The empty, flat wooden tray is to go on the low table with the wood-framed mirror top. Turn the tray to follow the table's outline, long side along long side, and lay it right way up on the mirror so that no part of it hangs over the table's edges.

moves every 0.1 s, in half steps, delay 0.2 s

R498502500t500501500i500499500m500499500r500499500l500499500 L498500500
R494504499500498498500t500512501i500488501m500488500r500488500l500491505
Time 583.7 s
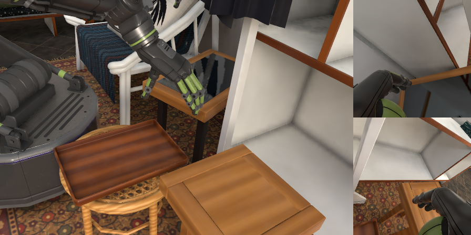C536 R504588389500600500597500476096t515488623i521606624m504606625r487607622l472604602e428514343 L520568500501600500403501525096t515512623i521394624m504394625r487393622l472396602e442544556

R488508497500496498500t500512501i500486501l500492504
R479514495500494498500t500514501i500487500m500488500r500489500
R470518495501492496500t500513500i500488500m500488500r500488500l501489503
R459524492501488494500t500513500i500488500m500488500r500488500l500487502
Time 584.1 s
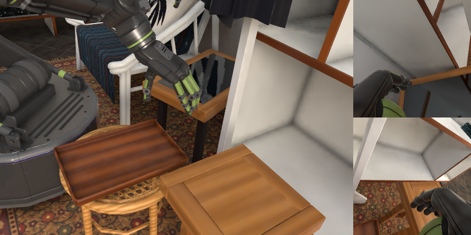C536 R503588389501600500597499477083t515498624i521594625m504597625r487597622l472598606e427515342 L520568500500600500403500525096t515512623i521394624m504394625r487393622l472396602e442544556

R451528490502486492500t500512500i500488500m500488500r500489500l500488501
R444530487502484492500t500511500i500488500m500488500r500488500l500493499
R435532487500482490500t500509500i500488500m500488500r500488500l500492499 L500502500
R445528499502482492500t500509500i500495500m500489500r500489500l500491500e432538476
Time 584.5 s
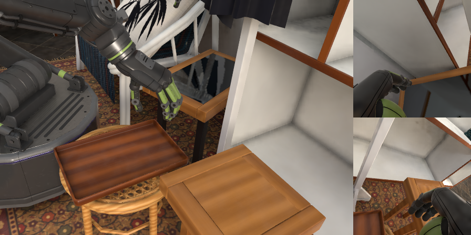C536 R493593387506600501599494487049t515515625i521577625m504580625r488581622l473580610e420517338 L520568500500600500403500525096t515512623i521394624m504394625r487393622l472396602e442544556

R464520506503488495500t500502500i500496500m500495500r500494500l500496500e422574492
R479512495501494496500t500503500m500497500r500497500l500497500e415588504
R480512489500496498500t500503499e419582513
R480512489500496498500t501514497i500493499m500495499e425572521
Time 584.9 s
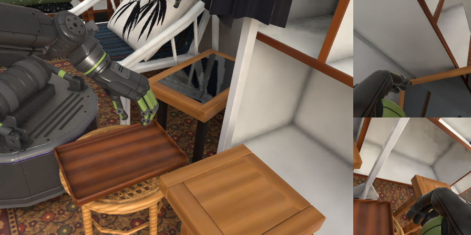C536 R484598387511599503599489497031t515523625i521569625m504569625r488569622l473572609e406527333 L520568500500600500403500525096t515512623i521394624m504394625r487393622l472396602e442544556

R479512493501496496500t500505499i500497499m500498499e435558522
R479512493499494496500t501511498i500494499m500497499e444542520
R469518493499490494500t499494502i500504501m500502501e434538519
R449526488502486492500m500502501e414528515
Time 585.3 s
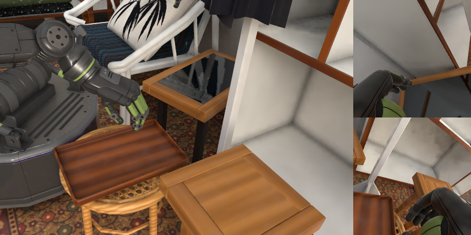C536 R479600384512599503599488501018t516532623i521564625m504565625r488568622l473570609e390542337 L520568500500600500403500525096t515512623i521394624m504394625r487393622l472396602e442544556

R434534484502484490500e408510505
R432536484500482490500t500497500e418490497
R433538486500480490500e430480493
R435540487500480490500e439474489
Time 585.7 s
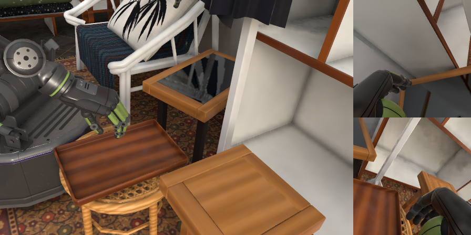C536 R468605382518598505598482511026t515527625i521567626m504567625r488568622l473570609e373548340 L520568500500600500403501525096t515512623i521394624m504394625r487393622l472396602e442544556

R435544487502480490500e451472488
R437546487502478490500e462472489
R444548487502478490500
R453546489502480490500
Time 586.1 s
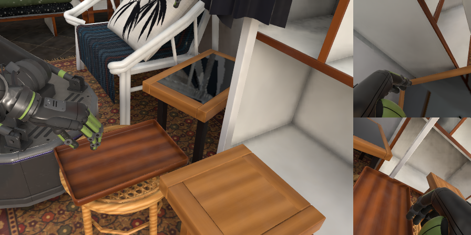C536 R454614379524597509593474526026t515526624i521567626m504567625r488568622l473570609e360544338 L520568500501600500403501525096t515512623i521394624m504394625r487393622l472396602e442544556

R463542491500484492500
R473536494499486494500
R481530495501490496500
R487522495501492496500
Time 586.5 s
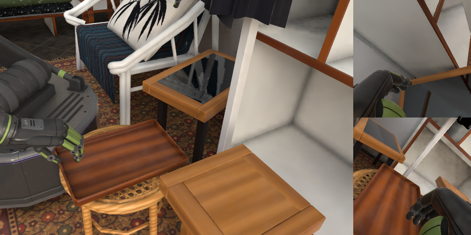C536 R445622377529595513587468539026t515526624i521567626m504567625r488568622l473570609e356540337 L520568500501600500403501525096t515512623i521394624m504394625r487393622l472396602e442544556

R492516498
hold
hold
hold
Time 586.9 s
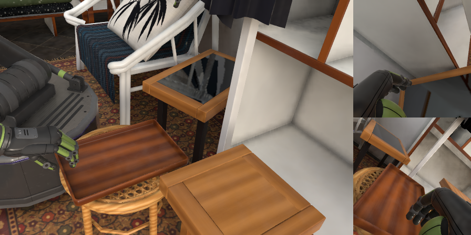C536 R443626376531594515584466543026t515526624i521567626m504567625r488568622l473570609e357540337 L520568500501600500403501525096t515512623i521394624m504394625r487393622l472396602e442544556

hold
hold
R502504500
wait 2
R500506500500498500500
R500514500
R500522498
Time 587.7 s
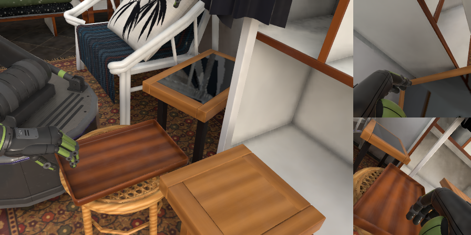C536 R443626376530594515584466543026t515526624i521567626m504567625r488568622l473570609e357541337 L520568500501600500403501525096t515512623i521394624m504394625r487393622l472396602e442544556

R498532500
R498536500t500505500i500494500m500495500r500495500l500495500
R500534500
R500528500t500505500i500493500m500494500r500494500l500495500
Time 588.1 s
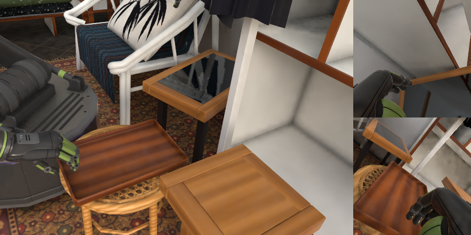C536 R442630376530594516583466543026t515526624i521567626m504567625r488568622l473570609e359543338 L520568500501600500403501525096t515512623i521394624m504394625r487393622l472396602e442544556

R500516500t500504500i500493500m500494500r500494500l500495500
Rt500504500i500493500m500494500r500494500l500495500
Rt500504500i500493499m500494499r500494500l500495500 L500502500
Rt500504500i500493499m500494499r500494500l500495500
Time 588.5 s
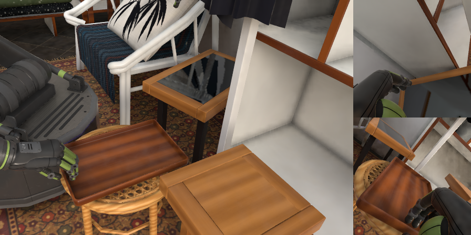C536 R442636376530594516583466543013t515532624i521559626m504560626r488561622l472564609e360546340 L520568500501600500403501525096t515512623i521394624m504394625r487393622l472396602e442544556

R500504500t500504500m500495500r500499499l500494500
Rt501506498m500499499r500498499l500492500
Rt502520492i499491495m500497497r500496498
Rt504531485i498484492m501493495r501496498
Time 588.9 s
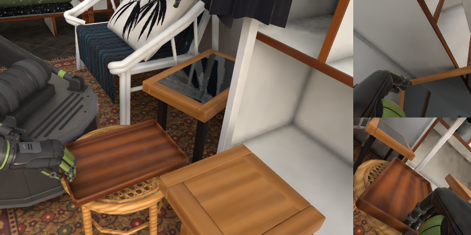C536 R442636376530594516583466543003t515535625i521552626m504554626r487556622l472557609e360546340 L520568500501600500403501525096t515512623i521394624m504394625r487393622l472396602e442544556

Rt505533483i498482490m501491495r501495498
Ri498481491m501490496r501494498l500499500
Rt504531484m500490495r501495498
hold
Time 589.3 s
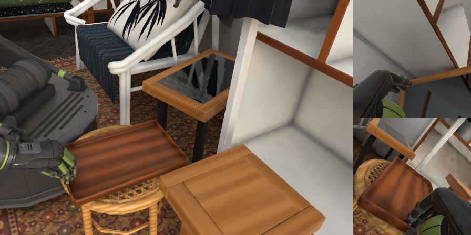C536 R442636376530594516583466543000t515539623i522552625m505554625r488556622l472551609e360546340 L520568500501600500403501525096t515512623i521394624m504394625r487393622l472396602e442544556

R502500500500498500500i498480490r501495498
R502498499503494497500
R500492498506490493500
R499488498506484491500
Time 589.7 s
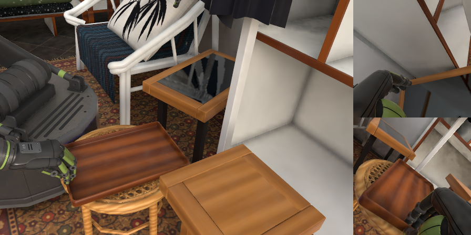C536 R442636377530594516583466544000t515539623i521553625m504554625r488555621l472550609e361545339 L520568500501600500403501525096t515512623i521394624m504394625r487393622l472396602e442544556

R499480496507480489500
R501462496507480489500
R499446498506482491500t503530485i498477489r500498499
R500438498506488493500e510442465
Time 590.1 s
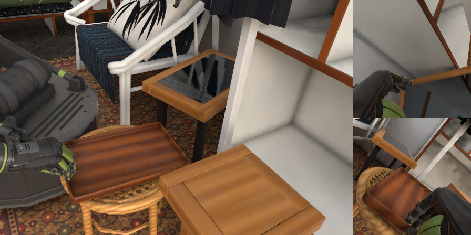C536 R442633376534591523575459551000t516539623i521554626m504553624r488554621l472550609e365542336 L520568500501600500403501525096t515512623i521394624m504394625r487393622l472396602e442544556

R500438498505494495500e505444468
R502448500503496497500t502529486i498475487
R500464502
R500482500
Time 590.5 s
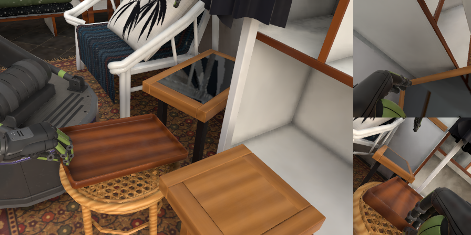C536 R442620376535589529569454557000t517540623i521555626m504554625r488554621l472550609e368531329 L520568500501600500403501525096t515512623i521394624m504394625r487393622l472396602e442544556

hold
R500502500502500499500
hold
hold
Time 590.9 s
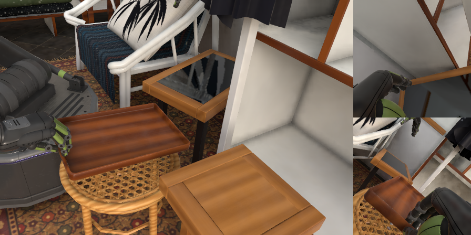C536 R442615376535589530568454557000t516540623i520555626m504554625r488554621l472550609e367528327 L520568500501600500403501525096t515512623i521394624m504394625r487393622l472396602e442544556

R506496508500498498500t501528486i499474487m501490495
R510492519501496496500
R515488530503494497500
R519486540502492499500
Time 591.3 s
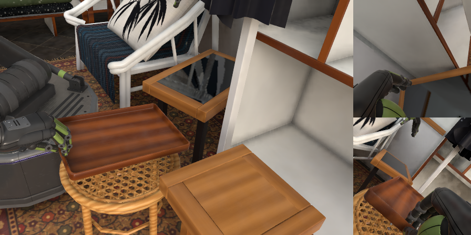C536 R443614377535589530567453557000t516540623i520555626m504554625r488554621l472550609e367528327 L520568500501600500403501525096t515512623i521394624m504394625r487393622l472396602e442544556

R527482552500490498500e532498497
R533482561501488496500e544500498
R539482569503486497500e551506502
R542484576503486497500e556514507
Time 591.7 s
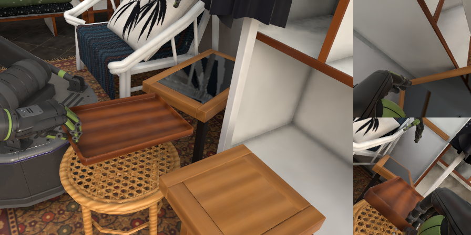C536 R447611386534588533563452561000t516540623i520555626m504554625r488554621l472550609e371529328 L520568500501600500403501525096t515512623i521394624m504394625r487393622l472396602e442544556

R545486579503488497500
R549490578503490497500t500527486
R551492578503490497500
R554496577503490497500
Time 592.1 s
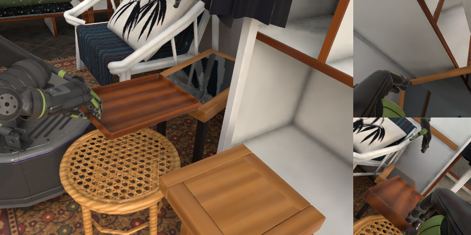C536 R455607402533587537556451566000t516540623i520555626m504554625r488554621l472550609e383532329 L520568500500600500403500525096t515512623i521394624m504394625r487393622l472396602e442544556

R554500575503492497500
R556502575503492497500
R557504573503494497500
R561504572503494497500
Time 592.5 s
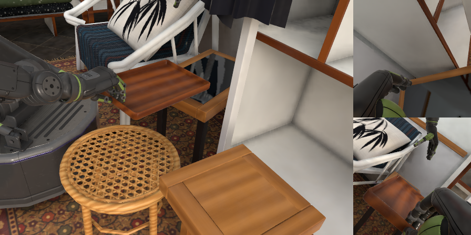C536 R467606418531586541551449569000t516540623i520555626m504554625r488554621l472550609e398538336 L520568500500600500403500525096t515512623i521394624m504394625r487393622l472396602e442544556

R559508570
R562508568501496496500t500527487m501489494r500498500
R562512566501496496500e573500563
R567514565503498497500e574496569
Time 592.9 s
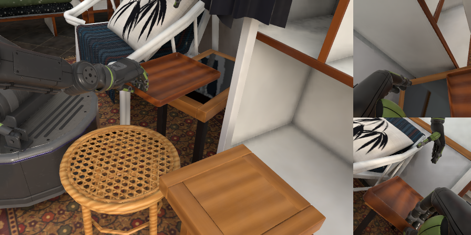C536 R480607434530585543547448571000t516540623i520555626m504554625r488555621l472550609e413543347 L520568500500600500403500525096t515512623i521394624m504394625r487393622l472396602e442544556

R568514561503498497500t499527487r500496499e562500575
R566514559e553504578
R561514554503500497500
R557516546
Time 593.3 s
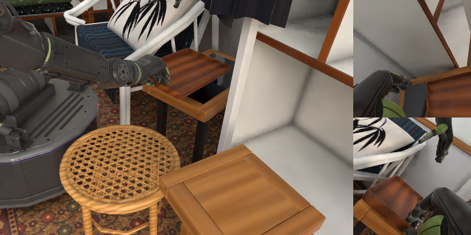C536 R494610449530584544545446572000t516540623i520555626m505554625r487555622l472550609e428543363 L520568500500600500403500525096t515512623i521394624m504394625r487393622l472396602e442544556

R548514538
R540512530501502496500e526492564
R530508522e519494552
R523504514e510496537
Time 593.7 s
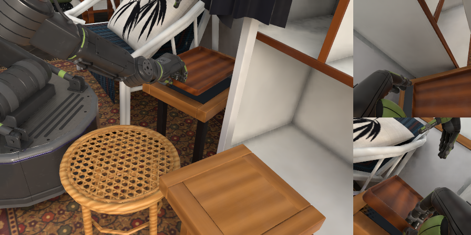C536 R506613460530584545544445571000t516540623i520555626m505554625r487554622l472550609e437543381 L520568500500600500403500525096t515512623i521394624m504394625r487393622l472396602e442544556

R513504507e504500519
hold
Rt499526487i498474486r501495498
hold
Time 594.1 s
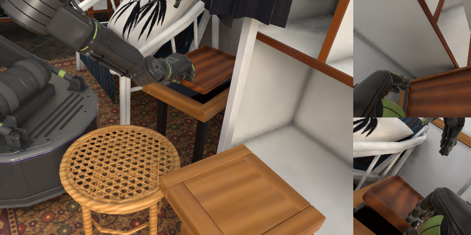C536 R511614463532584545544445571000t516540623i520555626m505554625r487554622l472550609e439542390 L520568500500600500403500525096t515512623i521394624m504394625r487393622l472396602e442544556

hold
R498502500502500499500i497475487
R500506500
R506514499
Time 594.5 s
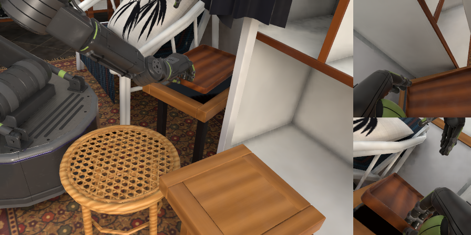C536 R511614463532584545544445571000t516539623i522554626m505554625r487554622l472550609e439543390 L520568500500600500403500525096t515512623i521394624m504394625r487393622l472396602e442544556

R508522500502502500500
R510530500
R508530500500502500500
R504524501498500501500
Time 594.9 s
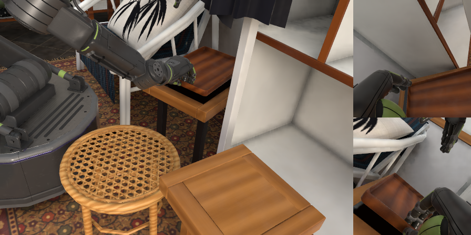C536 R512617463532583545545445571000t515539623i522554626m505554625r487554622l472550609e439544394 L520568500500600500403500525096t515512623i521394624m504394625r487393622l472396602e442544556

R502520499498500501500
R502516500498500501500
Re488506542
hold
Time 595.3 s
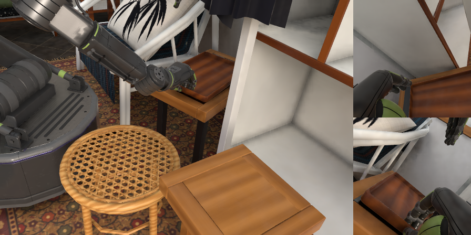C536 R513622463530585544546447571000t515539623i522554626m505553625r487554622l472550609e436547407 L520568500500600500403500525096t515512623i521394624m504394625r487393622l472396602e442544556

R500508500500500500500
Rt500526488m499489493r501494498
hold
R500508500498500501500t499513495i499487495m500494497r500497499
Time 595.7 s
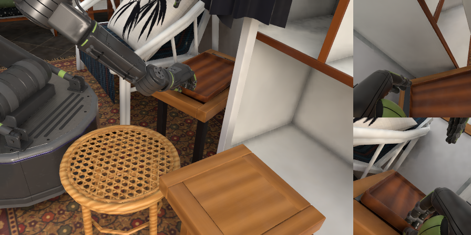C536 R513623463530585543546448572000t515539623i522554626m505554625r487554622l472550609e435548412 L520568500500600500403500525096t515512623i521394624m504394625r487393622l472396602e442544556

R502508500t501500500i501500500m502499500r500501500e508494483
R502508500498500501500t500498500i500502500m502502500r500503500l500502500e515490464
R500508500495500503500t500496500i500504500m501504500r500504500l500505500e518486461
R501504502493500504500t499492500i500512500m501509500r500511499l500512500e519480465
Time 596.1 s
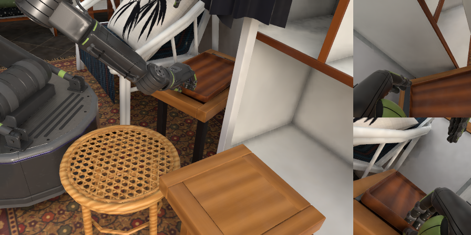C536 R513623463529586542546449573001t516538623i523555626m504554625r487554623l472550609e435548411 L520568500501600500403501525096t515512623i521394624m504394625r487393622l472396602e442544556

R502500500490500506500t499489501i500510499m500509500r500508499l500514500
R502496500490500506500t500488502i499505499m500506500
R500494498t500489502m499502500
R500486498498500501500t500491502i499498500
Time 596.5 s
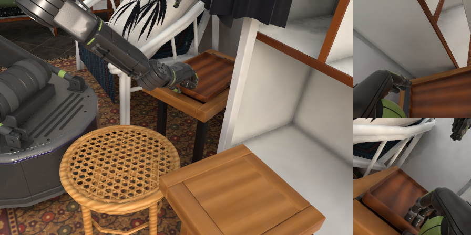C536 R513623464526589538548454575016t515533622i523565626m505563625r487564622l472561609e439544404 L520568500500600500403500525096t515512623i521394624m504394625r487393622l472396602e442544556

R501474496
R494458490t500502500
R481444475t500506500
R469436460t500506500
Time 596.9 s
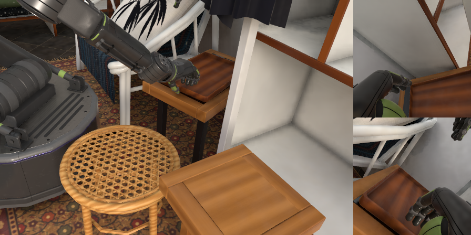C536 R513619463524591535549458576027t515522625i521564625m504564625r487565622l472566609e442540397 L520568500500600500403500525096t515512623i521394624m504394625r487393622l472396602e442544556

R458440451t500504500
R456450452t500490500i500512500m500512500r500511500l501512500
R465464465t500487500i500514500m500513500l500513500
R478480478r500511500l500511500
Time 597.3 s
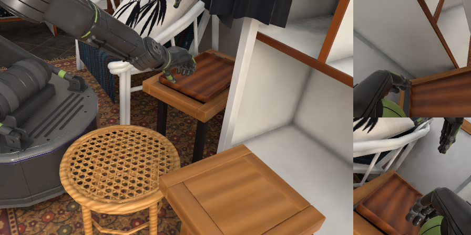C536 R507607455525591534549458576021t515528625i521564625m504564625r487565622l472566609e442532375 L520568500500600500403500525096t515512623i521394624m504394625r487393622l472396602e442544556

R490492491
hold
hold
hold
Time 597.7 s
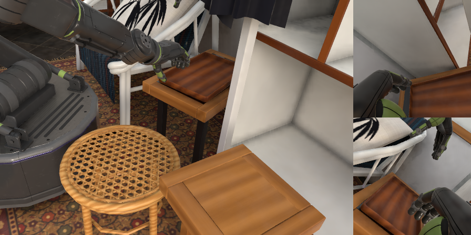C536 R502601450525590535549457576047t515516625i521578625m504577625r487577622l472580610e439529365 L520568500500600500403500525096t515512623i521394624m504394625r487393622l472396602e442544556

hold
hold
R498502500
hold
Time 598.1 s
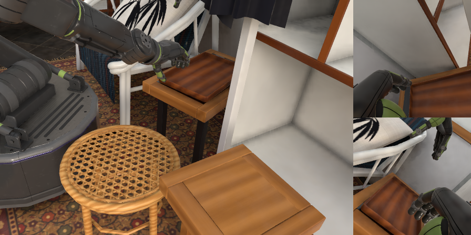C536 R502601450524591535549458576047t515516625i521578625m504577625r487578622l472580610e439529365 L520568500500600500403500525096t515512623i521394624m504394625r487393622l472396602e442544556

hold
hold
hold
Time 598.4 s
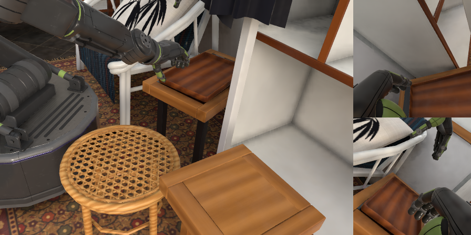C536 R502601450524591535549458576047t515516625i521578625m504577625r487578622l472580610e439529365 L520568500500600500403500525096t515512623i521394624m504394625r487393622l472396602e442544556

hold
hold
hold
hold
hold
hold
R498500500
done
